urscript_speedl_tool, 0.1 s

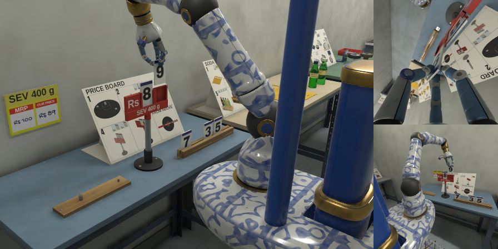R -95 284 1297, 27 94 23, -76 7 64, 0, tips 0 -11 146, 6 4 146, -5 4 146. Base. Camera 664, 1 37 93, 100 -2 0

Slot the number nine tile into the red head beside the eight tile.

speedl(in_tool([0.003, 0.001, 0.006, -0.01, -0.03, 0.05]), a=5)
rq_move(255)
set_thumb([0.000, 0.000, 0.000])
set_index([0.000, 0.000, 0.000])
set_middle([0.000, 0.000, 0.000])
set_base([0.000, 0.000, 0.00])
